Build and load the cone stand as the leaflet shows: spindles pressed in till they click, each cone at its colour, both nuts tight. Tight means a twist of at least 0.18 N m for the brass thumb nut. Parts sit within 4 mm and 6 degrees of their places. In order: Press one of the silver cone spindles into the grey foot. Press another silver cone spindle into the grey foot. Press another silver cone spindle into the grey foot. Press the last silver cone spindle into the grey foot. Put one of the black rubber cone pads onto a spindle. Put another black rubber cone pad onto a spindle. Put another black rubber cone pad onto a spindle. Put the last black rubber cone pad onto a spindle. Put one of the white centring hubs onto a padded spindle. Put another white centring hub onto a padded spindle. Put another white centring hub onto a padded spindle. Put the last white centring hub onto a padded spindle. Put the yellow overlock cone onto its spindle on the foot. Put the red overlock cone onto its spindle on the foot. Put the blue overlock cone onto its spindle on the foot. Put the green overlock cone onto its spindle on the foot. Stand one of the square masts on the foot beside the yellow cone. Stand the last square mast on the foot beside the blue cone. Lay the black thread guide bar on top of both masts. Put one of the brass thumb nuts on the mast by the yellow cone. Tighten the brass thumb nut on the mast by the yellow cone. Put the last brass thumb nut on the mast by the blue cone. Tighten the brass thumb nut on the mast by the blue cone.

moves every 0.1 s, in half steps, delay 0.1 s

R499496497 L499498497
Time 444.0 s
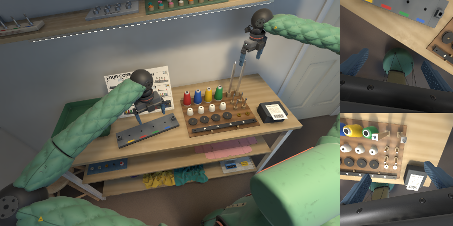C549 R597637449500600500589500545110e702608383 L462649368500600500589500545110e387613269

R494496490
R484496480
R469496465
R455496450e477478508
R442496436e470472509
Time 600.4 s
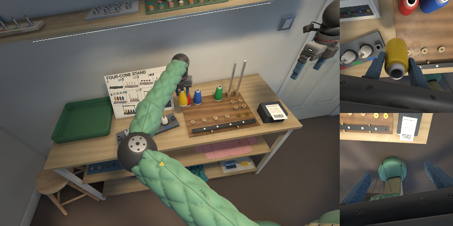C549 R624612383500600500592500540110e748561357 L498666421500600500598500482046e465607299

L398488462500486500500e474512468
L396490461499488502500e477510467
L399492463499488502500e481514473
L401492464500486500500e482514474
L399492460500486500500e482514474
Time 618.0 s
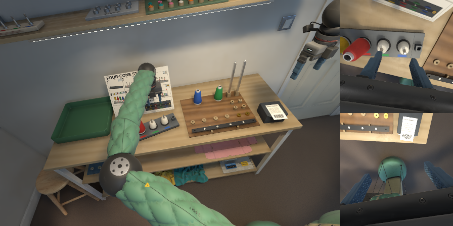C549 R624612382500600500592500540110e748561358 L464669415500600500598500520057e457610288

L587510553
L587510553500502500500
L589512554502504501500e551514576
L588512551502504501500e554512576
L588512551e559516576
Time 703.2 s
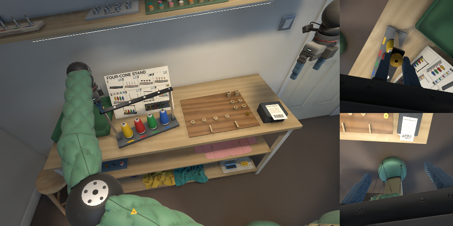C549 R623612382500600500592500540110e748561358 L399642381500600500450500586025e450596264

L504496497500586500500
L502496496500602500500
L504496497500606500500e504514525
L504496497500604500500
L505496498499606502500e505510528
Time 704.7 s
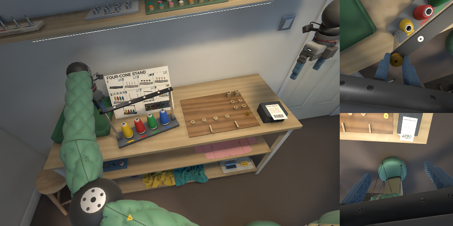C549 R623612382500600500592500540110e748561358 L399643381500600500572500431025e447604264

L503496499500608500500e507510524
L504496497500604500500
L504496497500604500500
L504496497500606500500e505508523
L504496497500604500500
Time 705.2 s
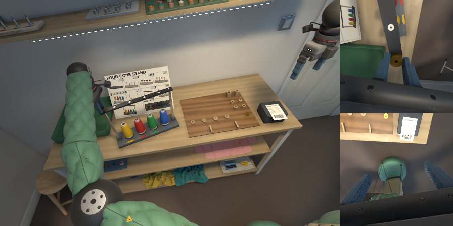C549 R624612382500600500592500540110e748561358 L399643381500600500488500401025e447606264

L505496498500602500510
L504496497500568500509
L503496499500526500500e509504521
hold
L505494498500494500500
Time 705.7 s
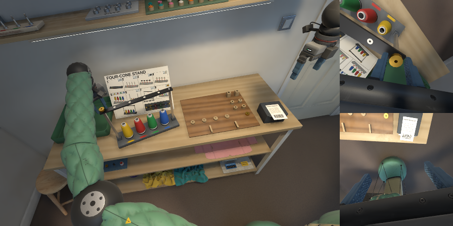C549 R623612382500600500592500540110e748561358 L399643381500600500427500432034e447606264

L505496498500458500500
L503496499500418500500e510500524
L503496499500396500500
L504494497500392500500e509498521
L504496497500396500500
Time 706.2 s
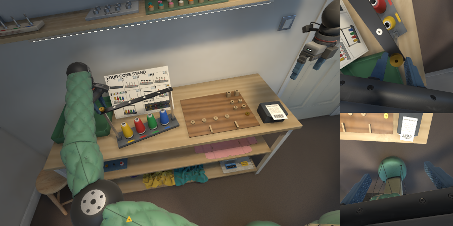C549 R623612382500600500592500540110e748561358 L399643381500600500481500402034e447605264

L504494497500394500500e509500521
L504496497500394500500
L503494499500396500500e510496524
L503496499500392500500
L503494499499394502500e511500522
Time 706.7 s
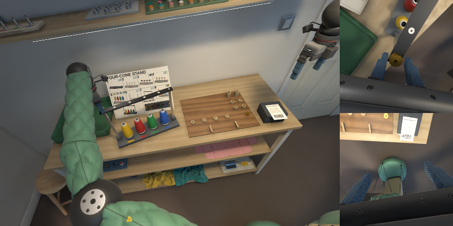C549 R623612382500600500592500540110e748561358 L399642381500600500573500432034e447603264

L504498497499394502500
L504496497500392500500e510496524
L504496497500396500500
L504494497500396500500e510498524
L504496497500394500500
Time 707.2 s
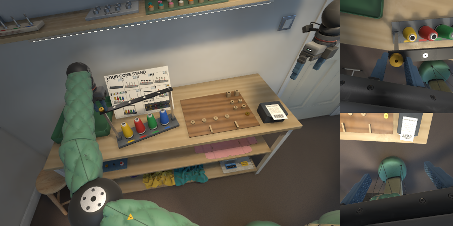C549 R623612382500600500592500540110e748561357 L399643381500600500596500527034e448601264

L503494499502396501500e508498523
L503496499500392500500
L504494497500410500466
L504496497500452500500e508500523
hold
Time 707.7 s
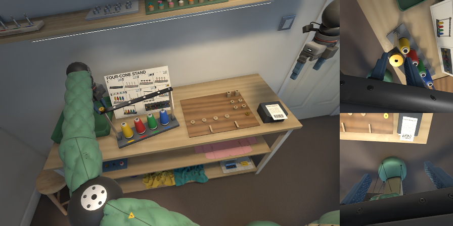C549 R623612382500600500592500540110e748561358 L399643381500600500538500592034e449600264

hold
hold
hold
L504496497500518500500
L504496497500558500500
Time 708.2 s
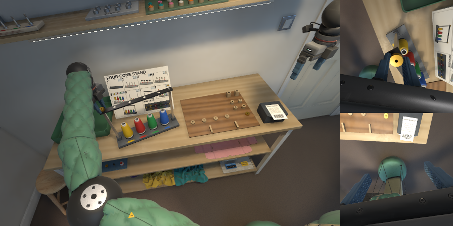C549 R623612382500600500592500540110e748561358 L399643381500600500541500591026e449600264

L503496499500592500500e505514523
L503496499500604500500
L504496497500606500500e505512523
L504496497500606500500
L504496497500608500500e505516521
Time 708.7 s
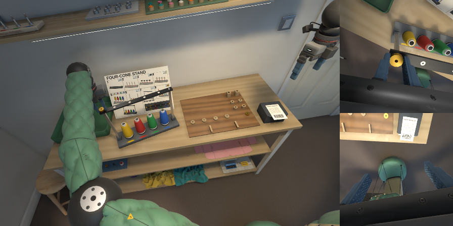C549 R624612382500600500592500540110e748561358 L399643381500600500598500518026e448602264

L503496499500606500500
L504496500500604500500e507508524
L505496498500608500500
L505496498500608500500
L504496497501608498500e504516523
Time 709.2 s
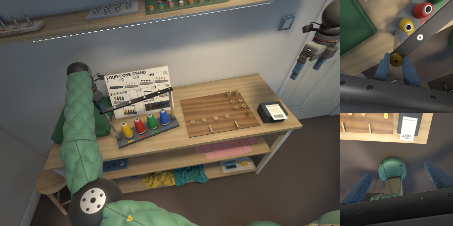C549 R623612382500600500592500540110e748561358 L399643381499600500567500426026e447604264

L504496497500604500500
L504496497500606500500e505506528
L503496499498604499500
L504496500500608500500
L505496498500608500500e505510523
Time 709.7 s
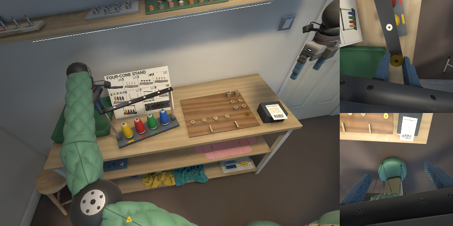C549 R623612382500600500592500540110e748561358 L399643381500600500473500404026e447606264

L504496497500606500500
L504496497500574500500
L504496497500528500500
L504496497500506500500
hold
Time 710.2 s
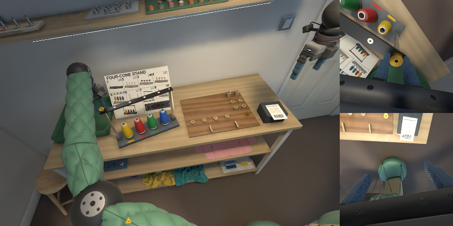C549 R623612382500600500592500540110e748561358 L399643381500600500427500432026e446607264

L504496497500500500510
L504496497500500500508
hold
hold
L503494499500498500500
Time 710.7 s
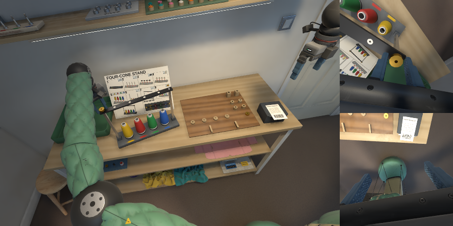C549 R623612382500600500592500540110e748561358 L399643381500600500427500432034e446607264

L503494499500468500500e510498524
L504496497500424500500
L505494498500400500500e509498521
L504496497500394500500
L503496499500392500500e509498525
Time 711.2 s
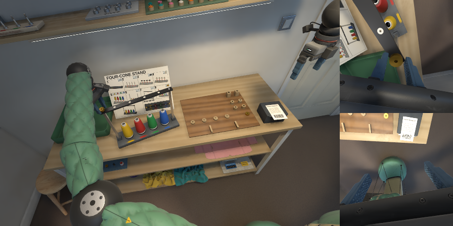C549 R623612382500600500592500540110e748561358 L399643381500600500487500401034e447605264

L503496499500396500500
L504494500500396500500e509498525
L504496497500392500500
L504494497500394500500e510496524
L504496497500394500500
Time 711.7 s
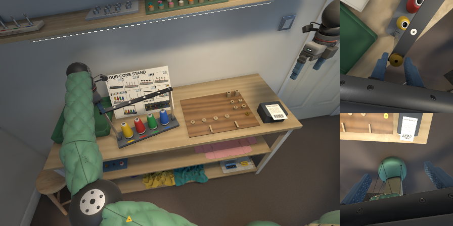C549 R623612382500600500592500540110e748561358 L399643381500600500578500437034e447603264

L504494497500394500500
L504496497500392500500e508496527
L503496499500394500500
L504494500500392500500
L504496497500394500500e509498525
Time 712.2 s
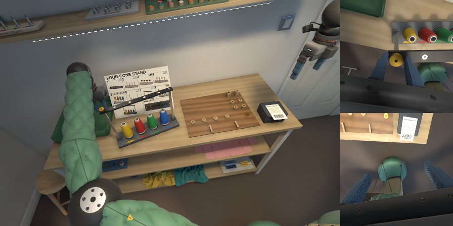C549 R624612382500600500592500540110e748561358 L399643381500600500594500533034e448602264

L504496497500394500500
L504494497500394500500e510496524
L504496497500406500466
L503494499500442500500
hold
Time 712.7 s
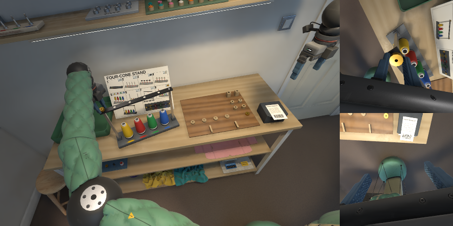C549 R623612382500600500592500540110e748561358 L399643381500600500539500592026e449600264

L502496496500498500500
L502496496500510500500
L504496497500550500500e505508523
L504496497500588500500
L504496497500604500500e505514523
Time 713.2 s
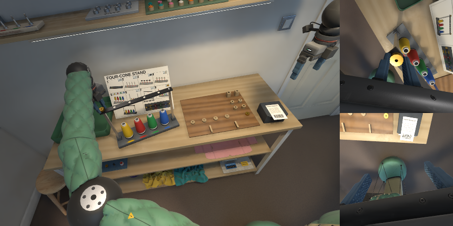C549 R623612382500600500592500540110e748561358 L399643381500600500567500575026e448601264

L503496499500606500500
L504496500500608500500e507512524
L504496497500606500500
L504496497500606500500e504514523
L504498497500606500500
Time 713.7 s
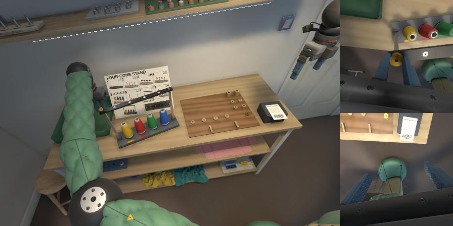C549 R623612382500600500592500540110e748561358 L399643381500600500600500492026e448602264

L504498500500608500500e506514522
L504498500500606500500
L504498500500606500500e506510526
L504498497500606500500
L504498497500606500500e504508525
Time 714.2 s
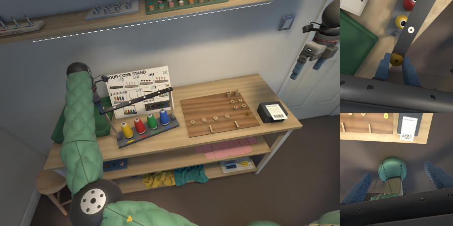C549 R624612382500600500592500540110e748561358 L399643381500600500537500407026e447604264

L504498497500608500500
L505498498500608500500
L504498497498606499500e506512526
L503498499498604499500
L504498497500582500510
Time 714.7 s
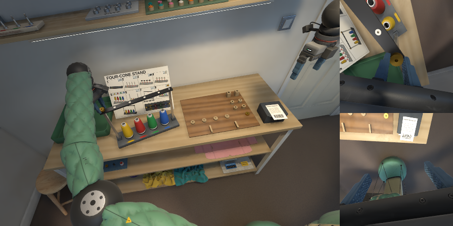C549 R623612382500600500592500540110e748561358 L399643381500600500439500421026e447606264

L504498497500536500508
L504498497500508500500
hold
L504494497500476500500e509496521
L504492497500432500500
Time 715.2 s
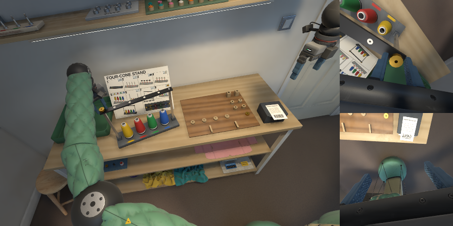C549 R623612382500600500592500540110e748561358 L399643381500600500432500427034e447607264

L505492498500402500500e509496525
L504496500500394500500e510498524
L503496499500392500500
L503496499500394500500e509500525
L503496499500392500500
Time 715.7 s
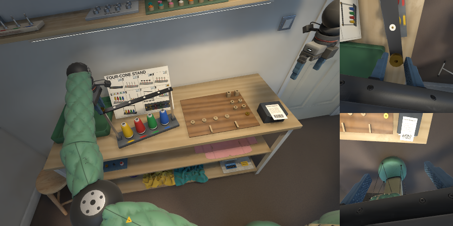C549 R624612382500600500592500540110e748561358 L399643381500600500513500401034e447605264

L504494497500394500500e508500523
L504496497500394500500
L504494497500396500500e510496524
L504496497500394500500
L503494499499394502500e510496528
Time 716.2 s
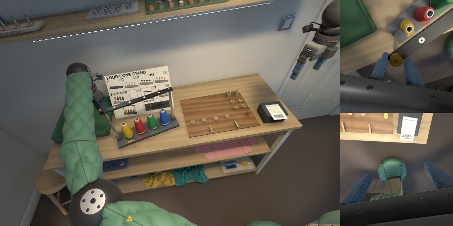C549 R623612382500600500592500540110e748561357 L399643381500600500591500459034e447603264

L503496499500392500500
L505496498500394500500e509500521
L502498496500394500500
L503494499500394500500e512496525
L504494497500394500500
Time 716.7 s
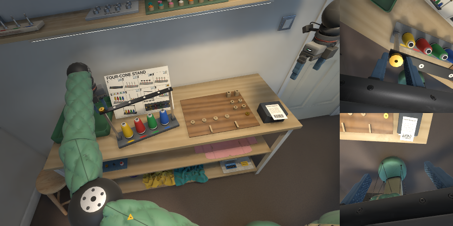C549 R623612382500600500592500540110e748561358 L399643381500600500577500564034e448601264

L504494497500398500466e510496524
L504496497500436500500
L504496497500474500500
hold
L503496499500506500500
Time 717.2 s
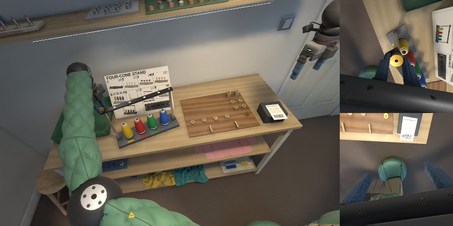C549 R623612382500600500592500540110e748561358 L399643381500600500536500593025e449600264

L503496499500542500500
L504496497502582501500e502512522
L504496497502602501500
L504496497500606500500e505516521
L503496499500604500500
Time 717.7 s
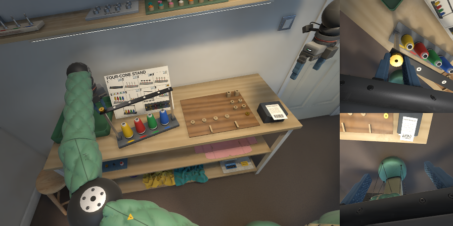C549 R623612382500600500592500540110e748561358 L399643381500600500589500545025e448601264

L503496499500606500500e505514523
L505496498500606500500
L505496498500604500500e505510523
L504496497500606500500
L504496497500608500500e504512525
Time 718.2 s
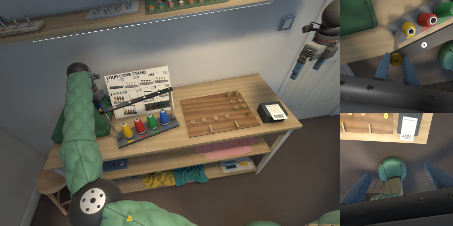C549 R623612382500600500592500540110e748561358 L399643381500600500585500447025e447603264

L503496499500604500500
L504496500500606500500e506510526
L505496498500606500500
L505496498500606500500e504512525
L504496497498606499500
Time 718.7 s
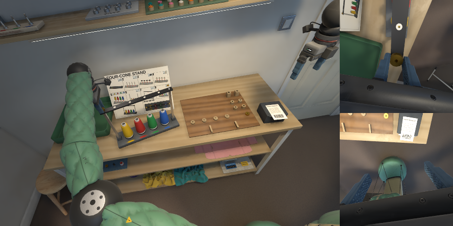C549 R623612382500600500592500540110e748561357 L399643381500600500511500401025e447605264

L504496497498608499500e507510524
L504496497500606500500
L504496497500588500500
L504496497500548500500
L504496497500514500500
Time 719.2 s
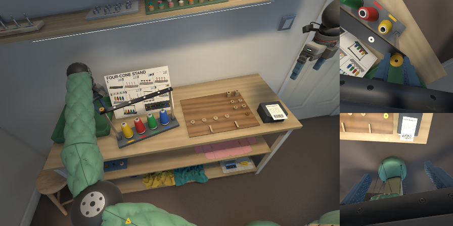C549 R623612382500600500592500540110e748561358 L399643381500600500428500430025e446607264

Le509496525
hold
hold
hold
L503496499500500500510
L504496497500500500509
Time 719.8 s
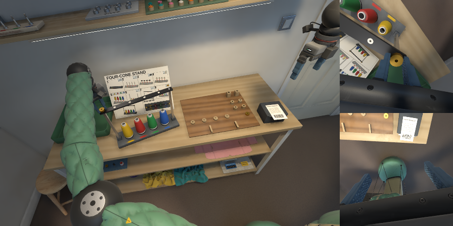C549 R623612382500600500592500540110e748561357 L399643381500600500427500432025e447606264

hold
hold
L503496499500482500500
L503496499500442500500
L503496499500408500500e508500527
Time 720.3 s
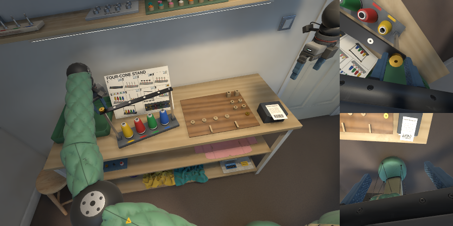C549 R623612382500600500592500540110e748561358 L399643381500600500431500428034e447606264

L504494497500396500500
L505494498500394500500e508498523
L504496497500392500500
L503494499499394502500e510498528
L503496499500396500500
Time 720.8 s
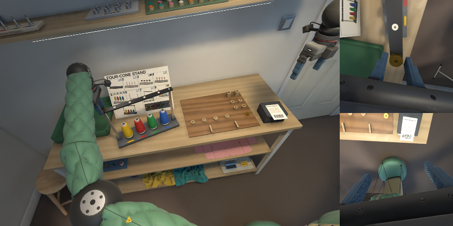C549 R624612382500600500592500540110e748561358 L399643381500600500529500404034e447605264

L504494500500394500500e510500524
L504496497500392500500
L504494497500396500500e510494524
L502496496500394500500
L504494497500394500500
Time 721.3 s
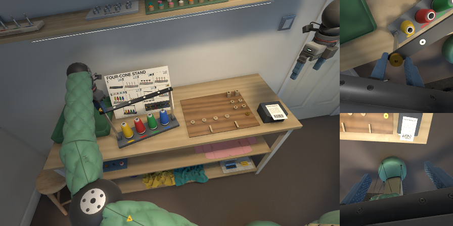C549 R623612382500600500592500540110e748561358 L399643381500600500597500475034e448602264

L504498497500394500500e508500523
L503498499500392500500
L503494499500394500500e510498524
L504494497500394500500
L504494497500398500466e510496524
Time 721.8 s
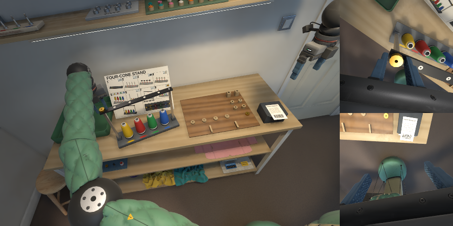C549 R623612382500600500592500540110e748561358 L399643381500600500572500570034e448601264

L504498497500428500500
L504494497500470500500
L504496497
L503496499500502500500
L504496497500534500500
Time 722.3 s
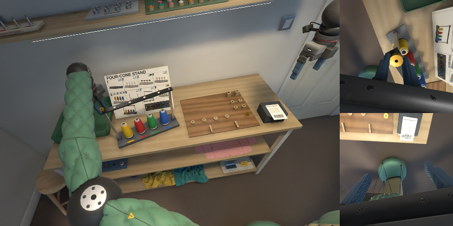C549 R623612382500600500592500540110e748561358 L399643381500600500536500593025e449600264

L504496497500576500500e505510523
L504496497500600500500
L503496499500606500500
L503496499500604500500e506512526
L504496497500606500500
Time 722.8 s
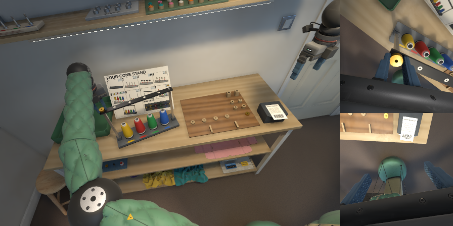C549 R623612382500600500592500540110e748561358 L399643381500600500587500549025e448602264

L505496498502606501500e503512520
L504496497500606500500
L504496497500604500500e504512525
L504496497500604500500
L505496498500604500500e505512523
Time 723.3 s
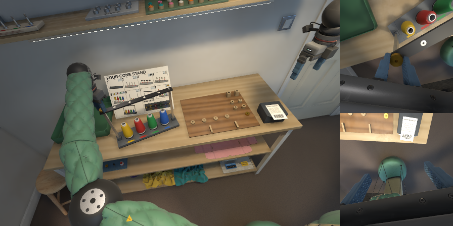C549 R623612382500600500592500540110e748561358 L399643381500600500587500451025e447603264

L504496500500606500500
L504496500500606500500e506510526
L504496497500606500500
L504496497500608500500e505510523
L504496497500608500500
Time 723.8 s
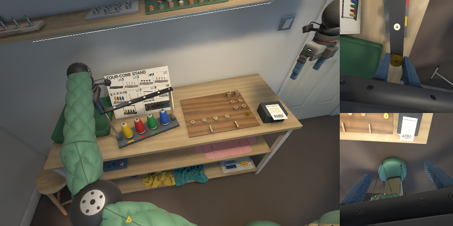C549 R623612382500600500592500540110e748561358 L399643381500600500494500400025e447605264

L504496497500606500500e505510528
L504496497500594500510
L504496497500556500509
hold
L503496499500502500500
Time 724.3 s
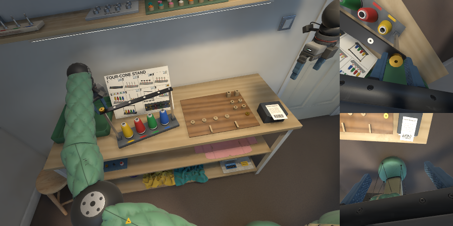C549 R623612382500600500592500540110e748561357 L399643381500600500427500432035e446607264

L504496500500490500500
L504494500500450500500e510498524
L504494497500412500500
L504494497500398500500e508498523
L504498497500396500500
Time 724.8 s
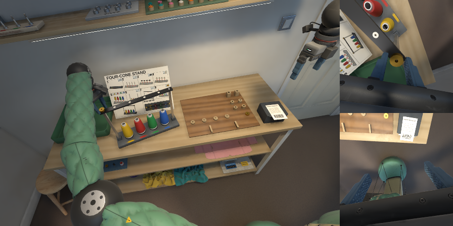C549 R624612382500600500592500540110e748561358 L399643381500600500465500406034e447606264

L503496499499394502500e510498524
L503496499499394502500
L503494499500394500500e510498524
L504496497500396500500
L504494497500394500500e510496524
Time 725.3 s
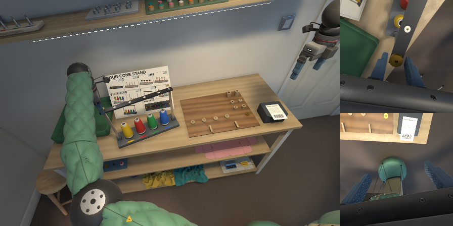C549 R623612382500600500592500540110e748561358 L399643381500600500553500415034e447604264

L504496497500394500500
L504494497500394500500
L504496497500394500500e508500523
L503496499500394500500
L504494500500394500500e512494525
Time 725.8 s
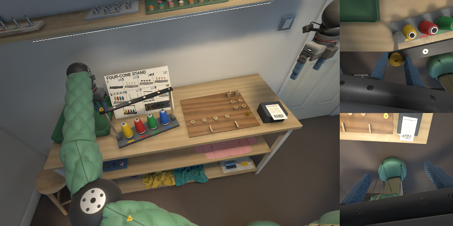C549 R623612382500600500592500540110e748561358 L399643381500600500599500511034e448602264

L504496497500394500500
L504494497499394502500
L502498496500394500500e508500523
L503496499502418501466
L504494497500462500500
